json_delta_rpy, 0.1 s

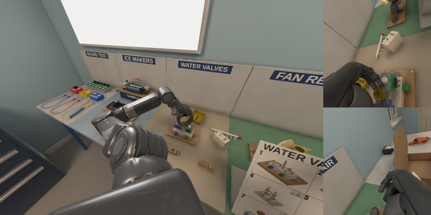R 606 57 334, 49 66 -57, 80 -60 0, 19, tips 17 23 106, 17 71 108, 6 43 74, -10 40 66, -21 39 59. L 282 479 106, -1 0 -100, -99 15 1, 31, tips 15 -24 124, 24 -70 126, 7 -70 125, -10 -39 64, -21 -39 59. Base. Head 72 38. Camera 35 85 580, 22 75 -62, 95 -30 -3

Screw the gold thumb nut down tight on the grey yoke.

{"left": {"rotation": {"roll": 0.0, "pitch": 0.0, "yaw": 11.0}, "grip": 0.33}}
